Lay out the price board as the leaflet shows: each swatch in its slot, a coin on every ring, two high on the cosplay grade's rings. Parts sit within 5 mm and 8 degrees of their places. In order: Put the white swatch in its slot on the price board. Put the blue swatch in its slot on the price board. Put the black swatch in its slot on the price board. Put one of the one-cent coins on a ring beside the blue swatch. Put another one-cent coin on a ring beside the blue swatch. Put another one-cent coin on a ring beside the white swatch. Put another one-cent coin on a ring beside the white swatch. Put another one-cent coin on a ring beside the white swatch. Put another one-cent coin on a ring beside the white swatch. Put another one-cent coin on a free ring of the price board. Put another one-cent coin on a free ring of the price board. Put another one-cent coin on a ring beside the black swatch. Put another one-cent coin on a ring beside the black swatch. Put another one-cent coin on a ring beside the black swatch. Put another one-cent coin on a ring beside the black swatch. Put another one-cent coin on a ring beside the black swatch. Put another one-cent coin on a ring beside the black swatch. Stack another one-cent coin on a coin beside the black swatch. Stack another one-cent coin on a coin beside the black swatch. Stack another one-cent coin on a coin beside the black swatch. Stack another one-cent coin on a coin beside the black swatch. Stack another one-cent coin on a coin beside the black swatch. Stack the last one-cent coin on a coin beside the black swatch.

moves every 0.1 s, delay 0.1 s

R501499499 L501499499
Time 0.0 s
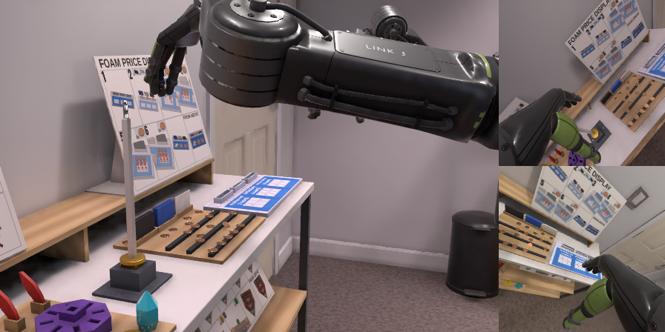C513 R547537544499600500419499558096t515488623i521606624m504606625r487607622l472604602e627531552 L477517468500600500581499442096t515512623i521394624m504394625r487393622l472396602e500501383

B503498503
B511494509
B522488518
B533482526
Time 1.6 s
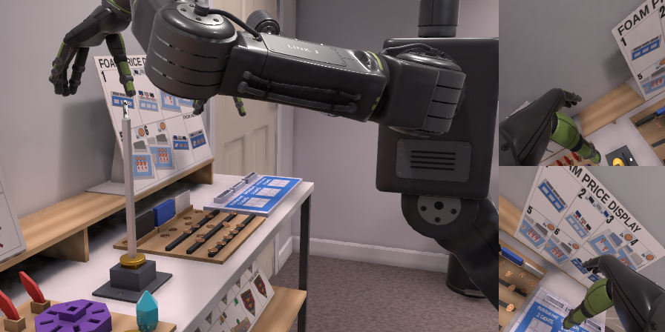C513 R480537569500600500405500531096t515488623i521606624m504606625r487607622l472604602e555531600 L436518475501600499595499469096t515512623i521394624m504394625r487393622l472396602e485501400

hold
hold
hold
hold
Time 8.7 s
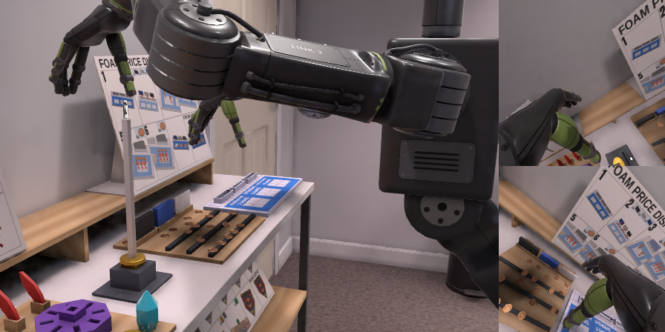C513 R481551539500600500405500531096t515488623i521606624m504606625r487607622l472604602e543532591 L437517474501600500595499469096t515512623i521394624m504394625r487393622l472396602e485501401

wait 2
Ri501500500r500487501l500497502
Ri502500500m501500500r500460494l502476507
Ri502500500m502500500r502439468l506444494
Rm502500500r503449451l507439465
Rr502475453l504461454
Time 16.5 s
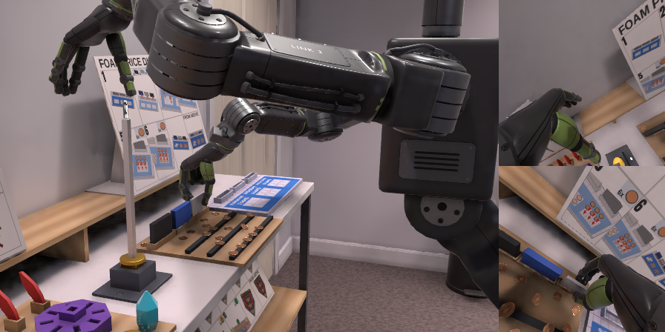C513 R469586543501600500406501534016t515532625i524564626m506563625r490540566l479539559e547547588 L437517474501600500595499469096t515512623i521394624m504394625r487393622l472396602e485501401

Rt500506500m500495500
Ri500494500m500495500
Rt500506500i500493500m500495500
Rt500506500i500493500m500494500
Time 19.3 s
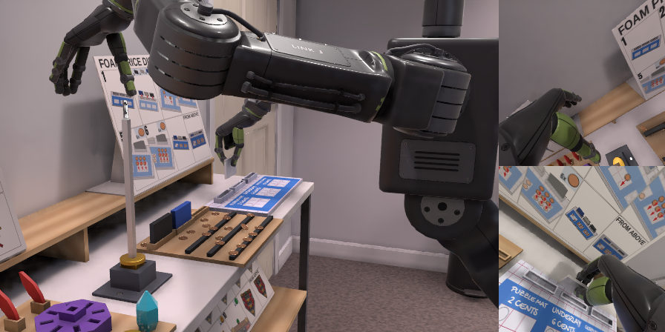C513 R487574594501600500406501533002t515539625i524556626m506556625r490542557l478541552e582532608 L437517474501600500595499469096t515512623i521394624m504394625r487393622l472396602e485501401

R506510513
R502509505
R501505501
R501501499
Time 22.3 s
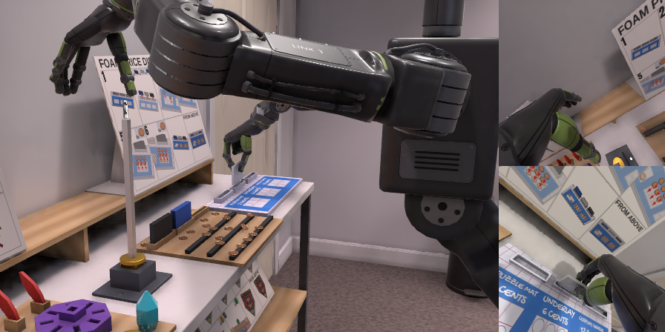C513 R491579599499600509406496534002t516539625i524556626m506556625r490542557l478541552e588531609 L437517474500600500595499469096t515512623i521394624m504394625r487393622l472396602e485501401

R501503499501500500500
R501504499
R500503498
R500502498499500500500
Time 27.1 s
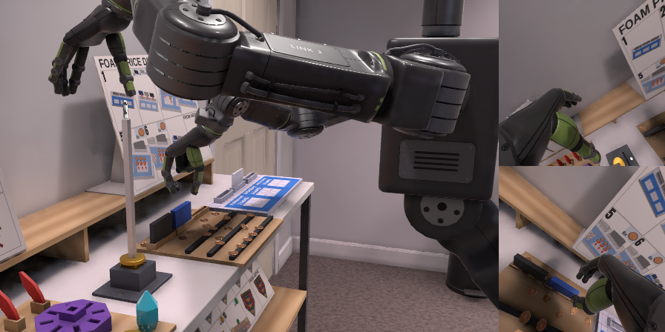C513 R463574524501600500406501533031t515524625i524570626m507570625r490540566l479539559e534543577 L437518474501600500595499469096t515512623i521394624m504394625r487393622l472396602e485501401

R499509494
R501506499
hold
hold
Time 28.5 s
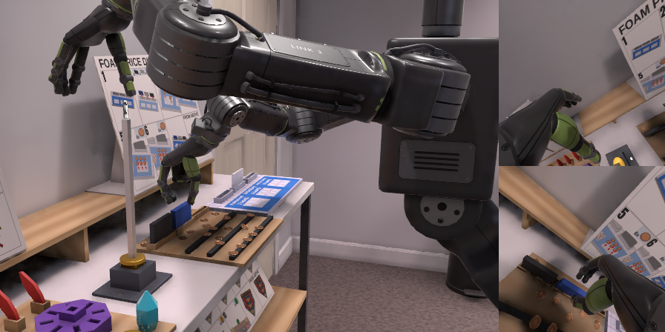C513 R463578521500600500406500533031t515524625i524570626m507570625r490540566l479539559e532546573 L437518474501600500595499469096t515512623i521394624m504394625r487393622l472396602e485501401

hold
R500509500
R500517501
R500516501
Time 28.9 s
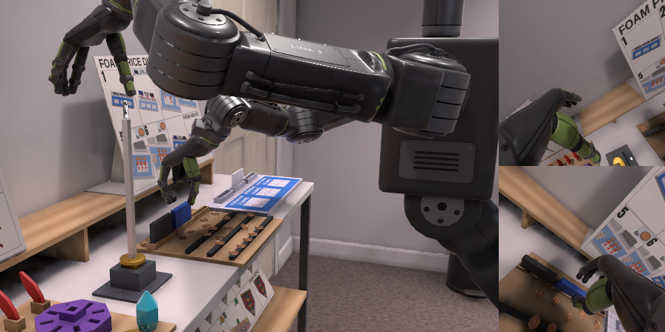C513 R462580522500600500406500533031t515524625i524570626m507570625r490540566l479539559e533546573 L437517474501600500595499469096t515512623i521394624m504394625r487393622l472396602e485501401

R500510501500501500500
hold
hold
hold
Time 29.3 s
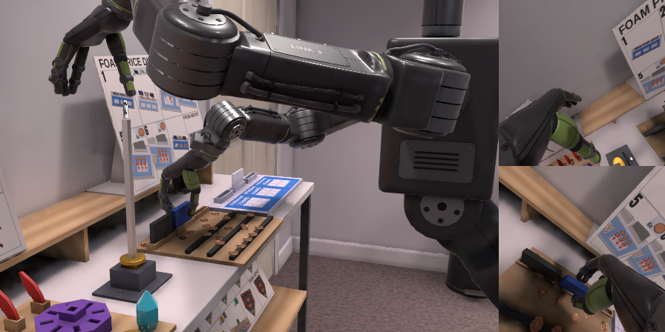C513 R462585522501600500406501534031t515524625i524570626m507570625r490540566l479539559e533549573 L437518474501600500595499469096t515512623i521394624m504394625r487393622l472396602e485501401

R501499501
Rt500506500i500494500m500495500
hold
Rt500506500i500494500m500495500
Rt500505500i500494500m500495500
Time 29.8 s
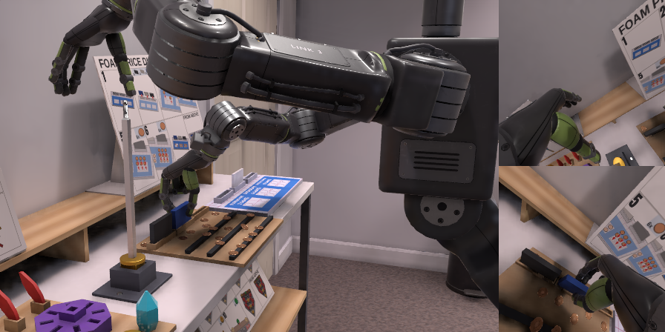C513 R462585522501600500406501534021t515529625i524565626m507565625r490540566l479539559e534549573 L437518474501600500595499469096t515512623i521394624m504394625r487393622l472396602e485501401

Rt500505500i500494500m500495500
Rt499505500i500494500m500495500
Rt499506500i500494500m500495500
Rt500504500m500495500
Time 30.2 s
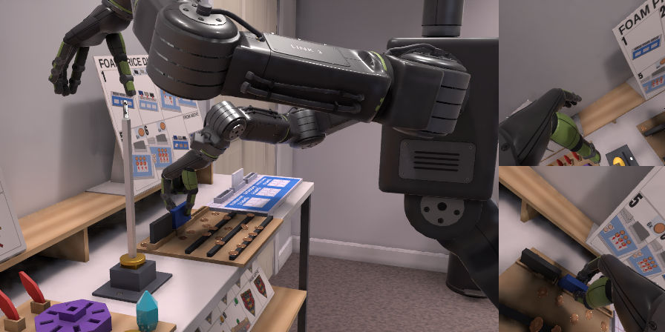C513 R462585522501600500406501534010t515534625i524559626m507560625r490540566l479539559e534549573 L437518474501600500595499469096t515512623i521394624m504394625r487393622l472396602e485501401

Rt500503499i500497499m500499500
Rt501508497i499496498m500498498r500500499
Rt501511496i499495498m499497498r500500497l500500498
Rl501500497
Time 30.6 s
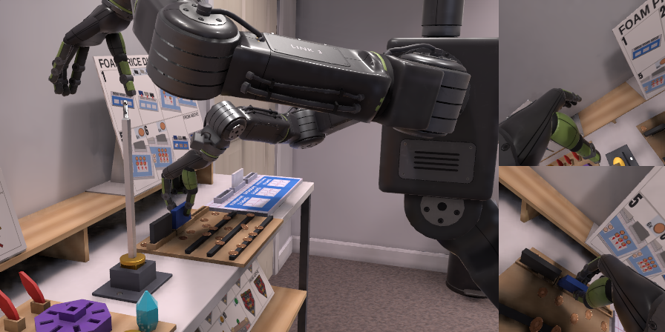C513 R462585522501600500406501534008t515534625i524557626m507559625r490540566l479539559e534549573 L437518474501600500595499469096t515512623i521394624m504394625r487393622l472396602e485501401

Rt501509497r500500497
Rr500500497l501501497
hold
Rr500500497l500500498
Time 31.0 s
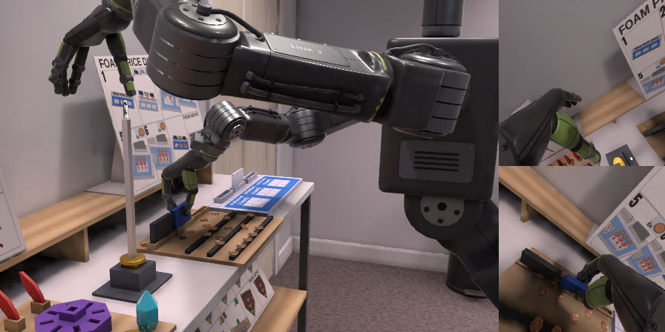C513 R462585522501600500406501534008t515535624i524557626m506559625r491540562l479539555e534549573 L437518474501600500595499469096t515512623i521394624m504394625r487393622l472396602e485501401

R501498500l500500498
R501495500e498495502
R501490500r499501498l500501499
R502483501
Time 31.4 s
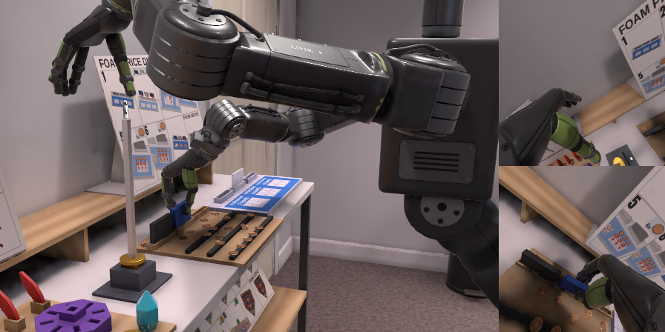C513 R462584522501600500406501534008t515535624i524557626m506558625r491540559l479539553e533548573 L437518474501600500595499469096t515512623i521394624m504394625r487393622l472396602e485501401

R503477504
R508475517r500501499l500501499
R513477531
R517486542
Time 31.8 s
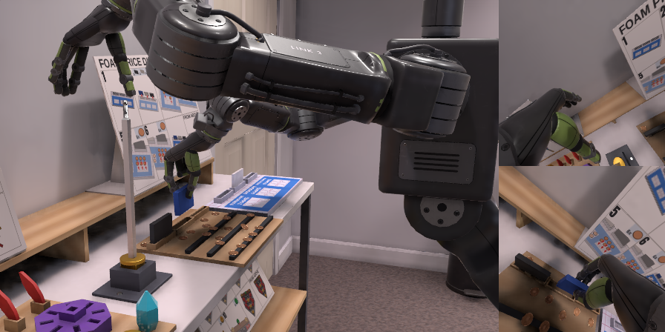C513 R464575527501600500406501534008t515535624i524557626m506559625r490541558l479541552e533544576 L437518474501600500595499469096t515512623i521394624m504394625r487393622l472396602e485501401

R520495546500499500500e532494534
R521500547e536494533
R520500547e538493531
R520500547e539494527
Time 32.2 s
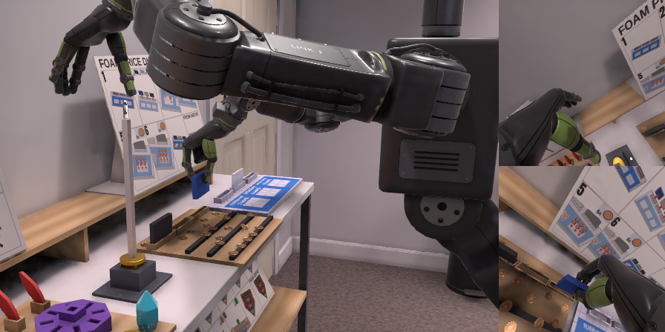C513 R472573547500600500406500533008t515535624i524557626m506559625r490541558l479541552e546542590 L437517474501600500595499469096t515512623i521394624m504394625r487393622l472396602e485501401

R520499547
R520500547
R519502544
R514506532
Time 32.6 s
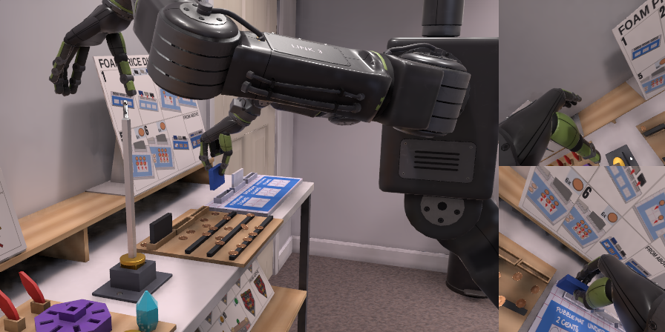C513 R480573567501600500406500533008t515535624i524557626m506559625r490541558l479541552e563539601 L437517474501600500595499469096t515512623i521394624m504394625r487393622l472396602e485501401

R509510519
R505510509
R502507503t500508498i498494498r500501500
hold
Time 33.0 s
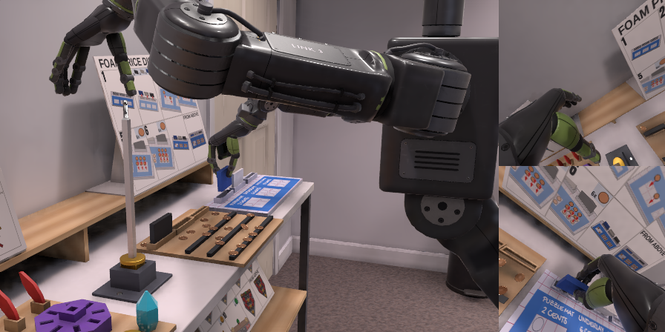C513 R483578575501600500406501533008t515535624i524557626m506559625r490541558l479541552e573538605 L437517474501600500595499469096t515512623i521394624m504394625r487393622l472396602e485501401

hold
R500499499
hold
hold
hold
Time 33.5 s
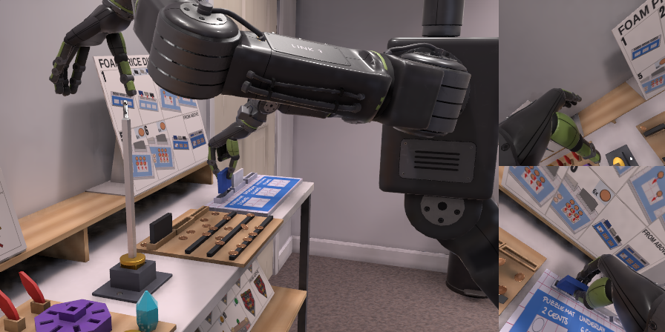C513 R483578575501600500406501533008t514535625i524557626m506559625r490542558l479541552e573538605 L437517474501600500595499469096t515512623i521394624m504394625r487393622l472396602e485501401

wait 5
R501500500497504504500
R501501501493507507500
R502502501495505505500
R501502500
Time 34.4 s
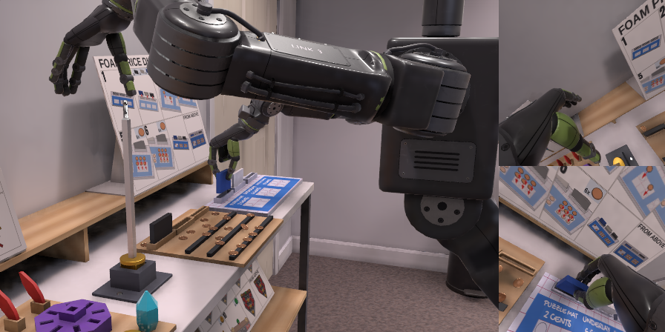C513 R483579575495600494408497539008t514535625i524557626m506559625r490542558l479541552e575539605 L437517474501600500595499469096t515512623i521394624m504394625r487393622l472396602e485501401

R500503499
R501505499
R502503500
R502501501
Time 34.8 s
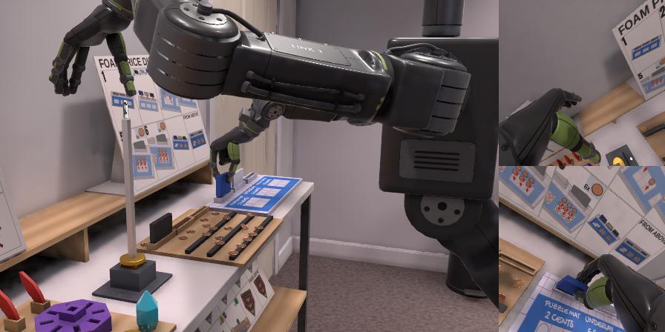C513 R483581575494600494408497540008t514535625i524557626m506559625r490542558l479541552e576540605 L437518474501600500595499469096t515512623i521394624m504394625r487393622l472396602e485501401

R500502499504500499500
R499505496508500497500
R499506496506500497500
R500506498503500499500
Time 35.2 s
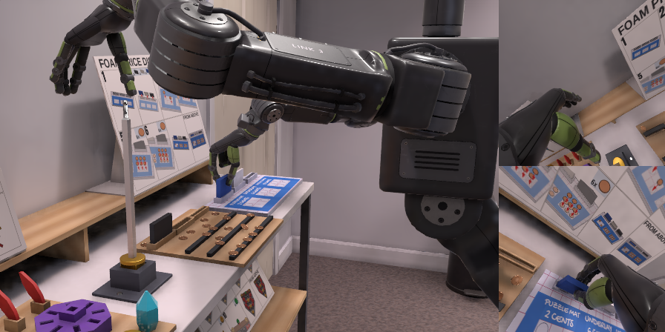C513 R483583575497600501408497539008t514535625i524557626m506559625r490542558l479541552e574541604 L437517474501600500595499469096t515512623i521394624m504394625r487393622l472396602e485501401

R501504499
Rt502509498m500496498
hold
hold
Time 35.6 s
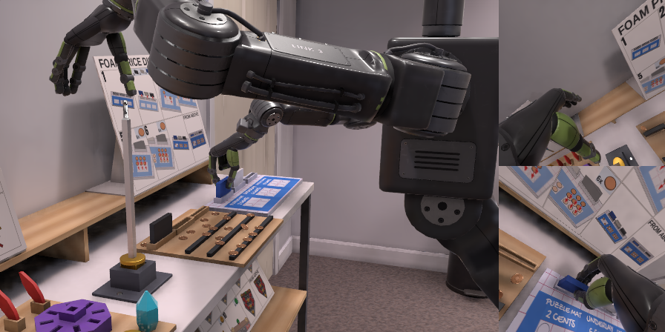C513 R483584575497600503408496539008t514535625i524557626m506558625r490542558l479541552e573542603 L437517474501600500595499469096t515512623i521394624m504394625r487393622l472396602e485501401

hold
Rt501504499i500497499m500498499
Rt500499500i500499500m500499500
R501500500t500498500i500502500m500502500
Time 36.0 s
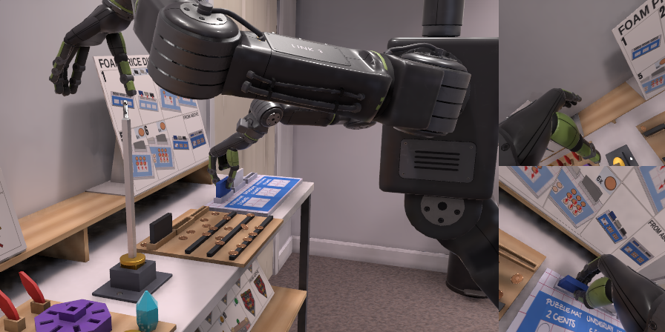C513 R483584575497600502408496539008t514534625i524557626m506559625r490542558l479541552e573542603 L437517474501600500595499469096t515512623i521394624m504394625r487393622l472396602e485501401

Rt500496500i500505500m500504500
Rt500491500i500512500m500511500r500500502l500499502
Rt501491499i500512499r500500503
Rt501494499i500507499m500506500r500499504l500499505
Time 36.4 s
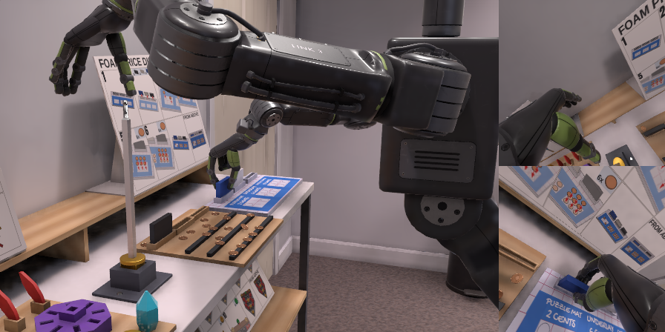C513 R483585575497600502408496539022t514528625i524565626m506566625r490542559l478540553e573542603 L437517474501600500595499469096t515512623i521394624m504394625r487393622l472396602e485501401

Rt501498500i500502500r500500504
Rr500500502
Rt500501500r500500502l500500502
Rr500500502
R501498499
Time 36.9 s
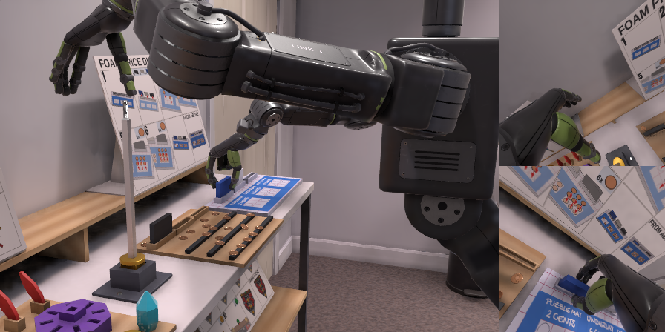C513 R483585575497600502408496539029t515524625i524569626m506569625r490542563l478540558e573542603 L437517474501600500595499469096t515512623i521394624m504394625r487393622l472396602e485501401

R501496499r500499501l501500501
R501494499r500499501
R500488499
R499481497r500499501l500499501e495492502
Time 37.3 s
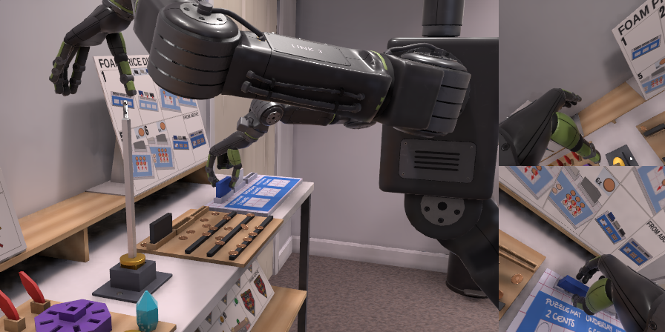C513 R483583575497600502408496539029t515525624i524569626m506569625r490541565l479540559e573541604 L437517474501600500595499469096t515512623i521394624m504394625r487393622l472396602e485501401

R496478487499499500500
R490480472499499499500
R485486460500499499500
R483493455500499499500
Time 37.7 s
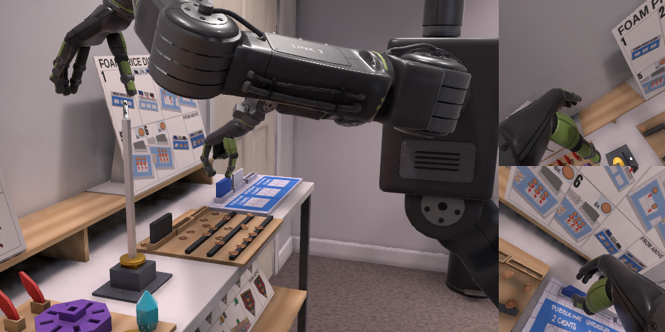C513 R480575567497600501408497538029t515525624i524569626m506569625r490540566l479539560e567540602 L437517474500600500595499469096t515512623i521394624m504394625r487393622l472396602e485501401

R483497454
R483498454500499500500e461505476
R483498454500499500500e462502474
R483498454500499499500
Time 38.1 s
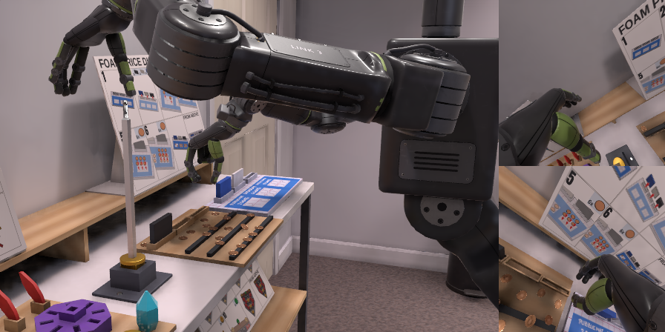C513 R472574547498600501407498537029t515525624i524569626m506569625r490540566l479539560e550543593 L437518474501600500595499469096t515512623i521394624m504394625r487393622l472396602e485501401

R484498454
R484499454499499500500
R483499454499499500500
R483498455
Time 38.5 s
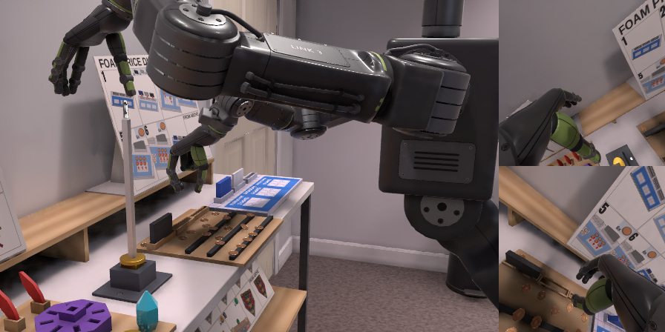C513 R465574526500600500407500536029t515525624i524569626m506569625r490540566l479539560e536544579 L437518474501600500595499469096t515512623i521394624m504394625r487393622l472396602e485501401

R484498455500499500500e474495463
R484499455500498500500e476494462
R486502461e482497466
R491507473499499500500
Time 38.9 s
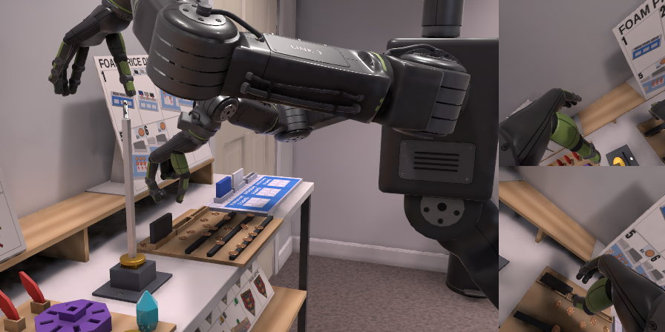C513 R457574507501600501406500534029t515525624i524569626m506569625r490540566l479539560e524543562 L437518474501600500595499469096t515512623i521394624m504394625r487393622l472396602e485501401

R495509485
R499510494
R501506499
R501502501
